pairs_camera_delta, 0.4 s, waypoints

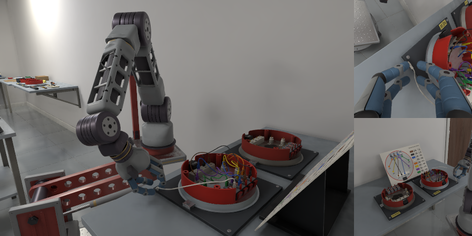R -66 195 693, 48 67 57, 85 -52 -10, 15, tips 18 -14 146, 18 16 147, -18 15 147, -18 -15 147. Base. Camera 414, -2 -96 -27

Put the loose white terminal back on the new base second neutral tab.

position x=+13 y=+10 z=+1 rotation rx=-12.1 ry=-23.6 rz=-6.6 grip=+1 thumb thumb_x=+0 thumb_y=+0 thumb_z=+1 index index_x=+0 index_y=+0 index_z=+0 middle middle_x=+0 middle_y=+0 middle_z=+0 ring ring_x=+0 ring_y=+0 ring_z=+0 | base forward=+0 left=+0 turn_left=+0.0
